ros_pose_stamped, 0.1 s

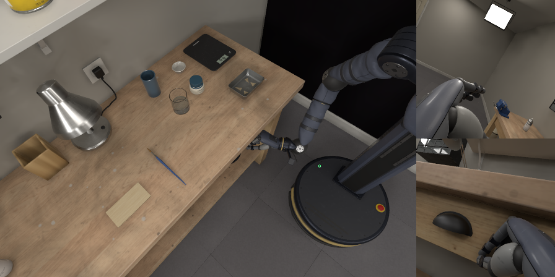R 313 -499 11, 57 -58 -58, 8 -67 74, 0, tips 15 39 125, 17 51 125, 7 43 68, -9 41 60, -21 40 55. L 573 92 543, 42 -88 -23, -89 -35 -29, 96, tips 15 12 123, 21 -106 124, 4 -106 125, -13 -107 122, -28 -104 102. Camera 759 -241 1029, -31 -37 -88, -68 73 -7
right_pose: {position: {x: 0.3127, y: -0.4992, z: 0.0114}, orientation: {x: 0.876, y: 0.157, z: 0.259, w: 0.377}}
right_gripper: {position: 0.0000}
right_thumb: {thumb_x: 0.0148, thumb_y: 0.0393, thumb_z: 0.1245}
right_index: {index_x: 0.0167, index_y: 0.0507, index_z: 0.1254}
right_middle: {middle_x: 0.0068, middle_y: 0.0429, middle_z: 0.0680}
right_ring: {ring_x: -0.0095, ring_y: 0.0406, ring_z: 0.0601}
right_little: {little_x: -0.0212, little_y: 0.0400, little_z: 0.0551}
left_pose: {position: {x: 0.5728, y: 0.0917, z: 0.5426}, orientation: {x: 0.594, y: -0.514, z: 0.567, w: 0.247}}
left_gripper: {position: 0.0960}
left_thumb: {thumb_x: 0.0150, thumb_y: 0.0120, thumb_z: 0.1231}
left_index: {index_x: 0.0211, index_y: -0.1056, index_z: 0.1242}
left_middle: {middle_x: 0.0040, middle_y: -0.1062, middle_z: 0.1253}
left_ring: {ring_x: -0.0126, ring_y: -0.1069, ring_z: 0.1215}
left_little: {little_x: -0.0282, little_y: -0.1044, little_z: 0.1022}

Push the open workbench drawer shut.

right_pose: {position: {x: 0.3126, y: -0.5116, z: 0.0123}, orientation: {x: 0.874, y: 0.158, z: 0.260, w: 0.378}}
right_thumb: {thumb_x: 0.0153, thumb_y: 0.0441, thumb_z: 0.1229}
right_index: {index_x: 0.0179, index_y: 0.0461, index_z: 0.1236}
right_middle: {middle_x: 0.0068, middle_y: 0.0432, middle_z: 0.0690}
right_ring: {ring_x: -0.0096, ring_y: 0.0411, ring_z: 0.0611}
right_little: {little_x: -0.0209, little_y: 0.0400, little_z: 0.0552}
left_pose: {position: {x: 0.5726, y: 0.0911, z: 0.5427}, orientation: {x: 0.594, y: -0.515, z: 0.567, w: 0.247}}
